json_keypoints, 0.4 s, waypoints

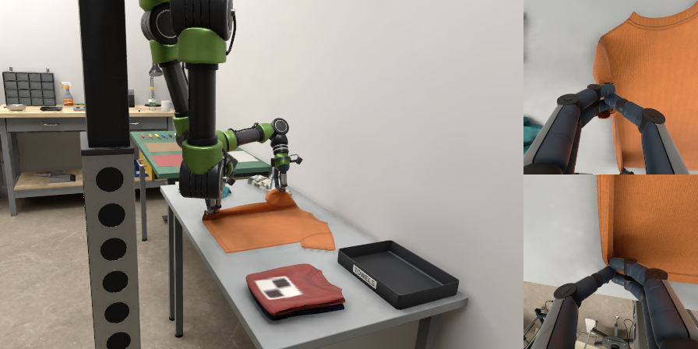R 238 209 847, 0 20 -98, 11 -97 -20, 0, tips 0 -3 140, 12 7 145, -12 6 144. L 530 215 900, 10 9 -99, -19 -98 -10, 0, tips 0 0 140, 12 -3 143, -12 -3 144. Base. Camera -172 -1111 1372, 41 87 -27, 91 -41 5
{"right": {"points": [238.1, 185.0, 964.8, 237.1, 218.6, 849.2, 239.3, 199.2, 845.2], "thumb": [0.0, -2.7, 140.5], "index": [11.5, 7.1, 144.6], "middle": [-11.5, 6.4, 144.2]}, "left": {"points": [518.9, 204.9, 1019.3, 528.6, 205.4, 899.3, 532.3, 225.0, 901.3], "thumb": [0.0, -0.2, 139.9], "index": [11.5, -2.6, 143.4], "middle": [-11.5, -3.4, 143.8]}, "base": [0.0, 0.0, 0.000]}

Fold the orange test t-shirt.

{"right": {"points": [238.2, 156.0, 961.6, 237.8, 201.5, 850.1, 239.5, 182.5, 844.1], "thumb": [0.0, 13.6, 130.6], "index": [11.5, -9.1, 136.3], "middle": [-11.5, -8.6, 136.8]}, "left": {"points": [517.0, 158.1, 1010.6, 528.3, 167.3, 891.0, 531.5, 186.8, 894.5], "thumb": [0.0, -14.9, 131.0], "index": [11.5, 11.3, 135.8], "middle": [-11.5, 11.4, 135.8]}, "base": [-0.1, 0.1, 0.000]}
